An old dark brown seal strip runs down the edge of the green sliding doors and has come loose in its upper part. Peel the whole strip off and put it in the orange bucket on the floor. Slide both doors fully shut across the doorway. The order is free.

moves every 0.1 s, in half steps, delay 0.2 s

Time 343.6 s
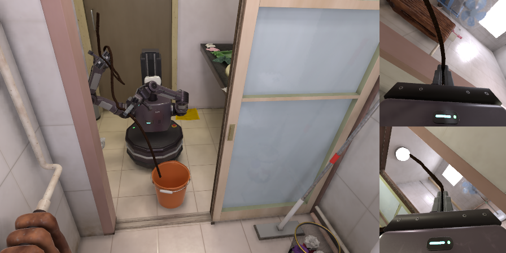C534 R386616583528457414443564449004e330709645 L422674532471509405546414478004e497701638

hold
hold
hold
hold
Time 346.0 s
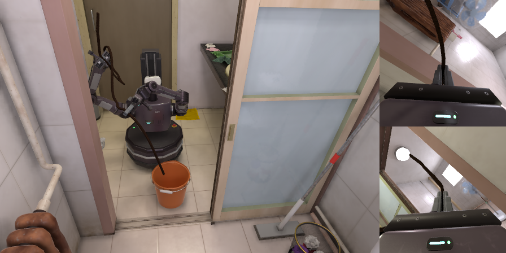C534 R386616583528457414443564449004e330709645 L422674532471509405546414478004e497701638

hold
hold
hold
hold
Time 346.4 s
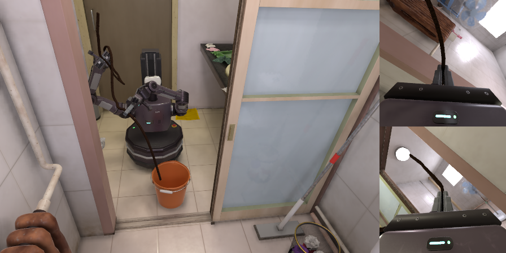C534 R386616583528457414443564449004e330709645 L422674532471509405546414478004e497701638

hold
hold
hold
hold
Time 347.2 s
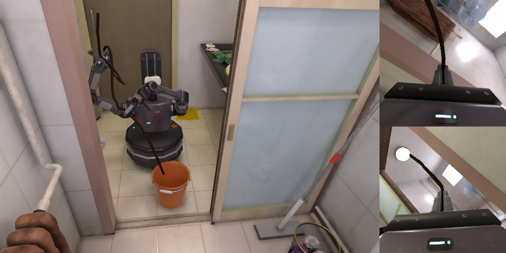C534 R386616583528457414443564449004e330709645 L422674532471509405546414478004e497701638

L535506523508494512500
L548512532511490517500
L563516539513488523500e550500510
L570518542515486526500e552500513
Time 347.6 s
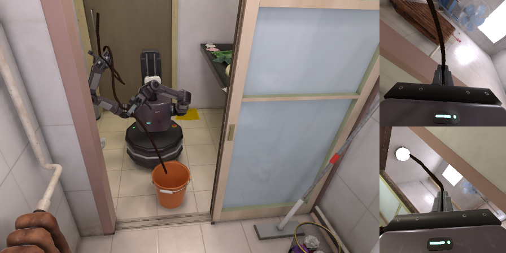C534 R386616583528457414443564449004e330709645 L429676537475511404554419476004e504701638

L574518544516484528500e549504512
L572518546518486527500e547506512
L572520546518486527500e545508513
L572520546516484528500e544506516
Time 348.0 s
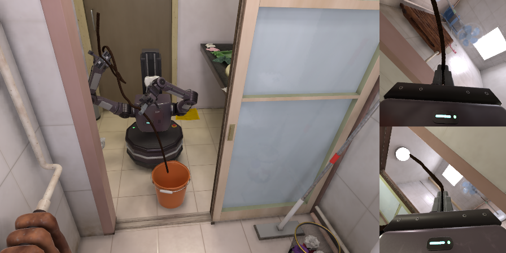C534 R386616583528457414443564449004e330709645 L445681546482518403571435474004e516702642

L572520546515484526500e543498529
L570518547517486525500e544490543
L572518546518486527500e544490550
L569520545515484526500e542490551
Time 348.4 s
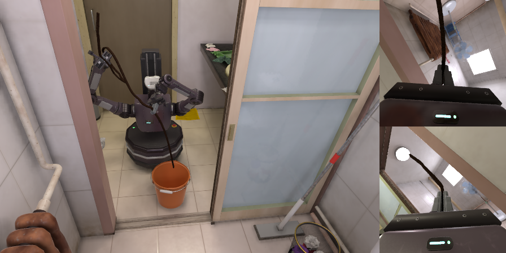C534 R386616583528457414443564449004e330709645 L460685556488527404585453476004e526702648

L564518541514486524500e538492552
L554514536513488520500e530494547
L540510526510492515500e519496535
L523506516506494508500e512498521
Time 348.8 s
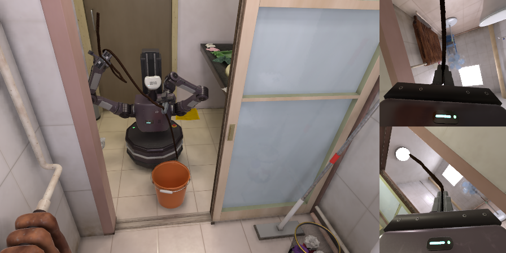C534 R386616583528457414443564449004e330710645 L474689565492535407594472482004e535700659

L510502508e504498509
L502500503501500502500
hold
hold
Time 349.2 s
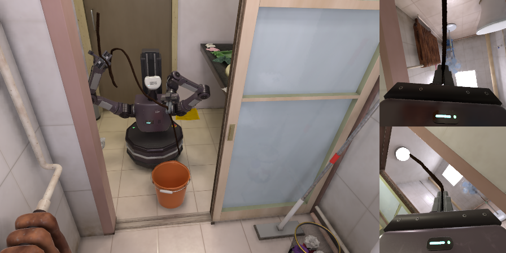C534 R386616583528457414443564449004e330709645 L477690567493538408596476483004e537700663

hold
hold
hold
hold
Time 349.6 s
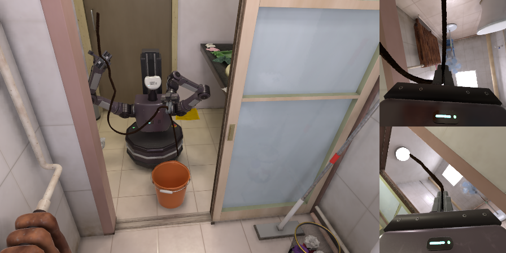C534 R386616583528457414443564449004e330709645 L477690567493538408595476483004e537700663

hold
hold
hold
hold
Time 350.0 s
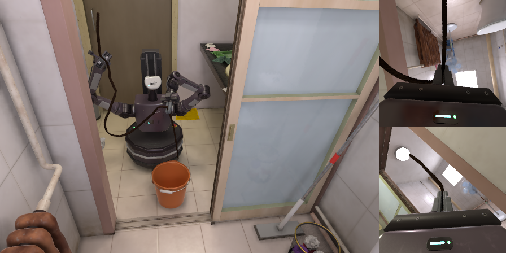C534 R386616583528457414443564449004e330709645 L477690567493538408595476483004e537700663

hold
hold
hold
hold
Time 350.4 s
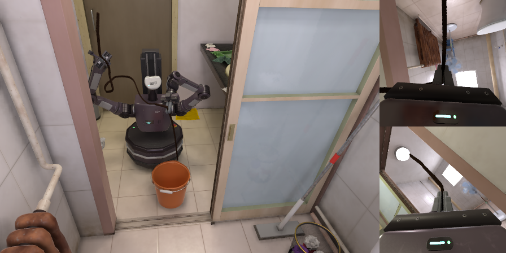C534 R386616583528457414443564449004e330709645 L477690567493538408595476483004e537700663

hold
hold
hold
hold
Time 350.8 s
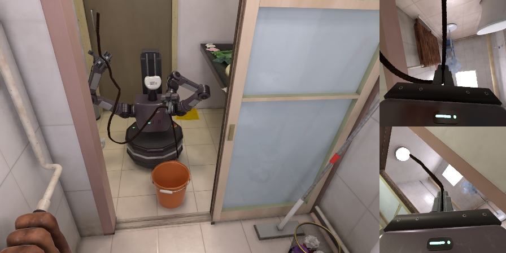C534 R386616583528457414443564449004e330709645 L477690567493538408595476483004e537700663

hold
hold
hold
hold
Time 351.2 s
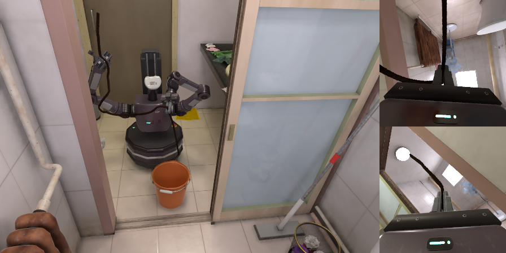C534 R386616583528457414443564449004e330709645 L477690567493538408595476483004e537700663

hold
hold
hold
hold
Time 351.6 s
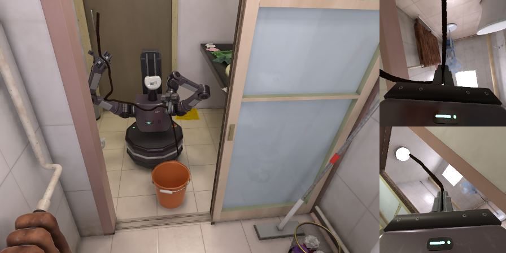C534 R386616583528457414443564449004e330709645 L477690567493538408595476483004e537700663

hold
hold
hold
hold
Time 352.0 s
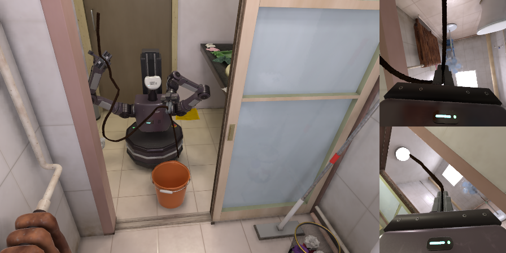C534 R386616583528457414443564449004e330709645 L477690567493538408595476483004e537700663

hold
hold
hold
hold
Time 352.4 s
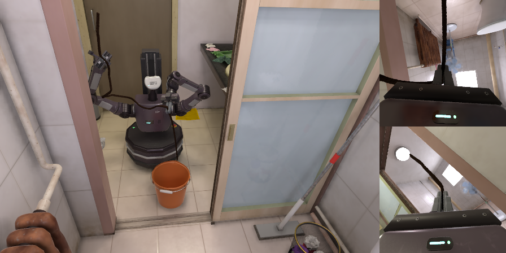C534 R386616583528457414443564449004e330709645 L477690567493538408595476483004e537700663

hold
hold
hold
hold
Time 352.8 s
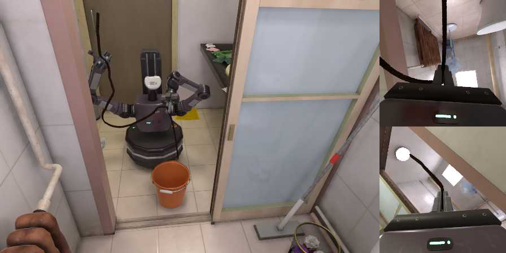C534 R386616583528457414443564449004e330709645 L477690567493538408595476483004e537700663

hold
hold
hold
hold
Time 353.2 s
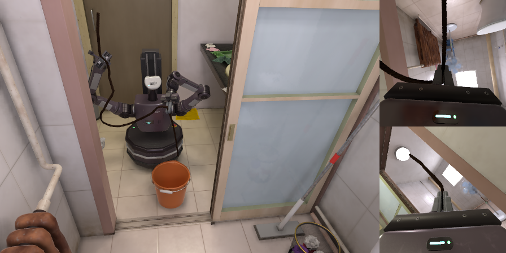C534 R386616583528457414443564449004e330709645 L477690567493538408595476483004e537700663

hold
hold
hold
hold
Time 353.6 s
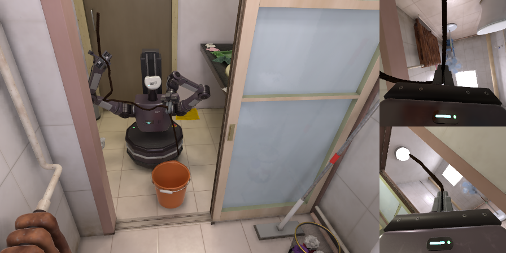C534 R386616583528457414443564449004e330709645 L477690567493538408595476483004e537700663

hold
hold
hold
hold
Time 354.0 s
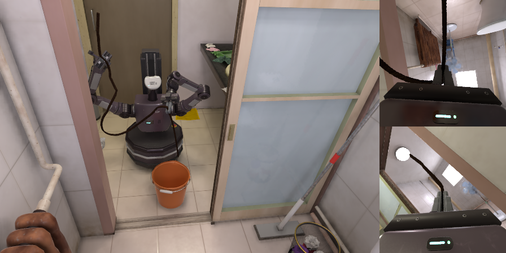C534 R386616583528457414443564449004e330709645 L477690567493538408595476483004e537700663

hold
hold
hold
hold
